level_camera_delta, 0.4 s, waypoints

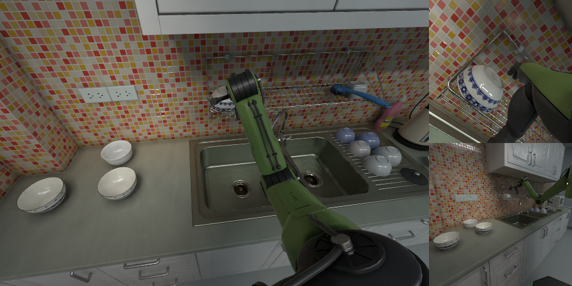R 78 346 604, 17 90 39, -12 -38 92, 96, tips 15 -36 106, 21 129 107, 4 130 108, -13 131 104. Base. Head -29 43. Camera 702, 0 68 73, 100 0 0

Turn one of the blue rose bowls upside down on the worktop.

R477582375514470489500t500500500i500500500m500500500r500499500 B500500500
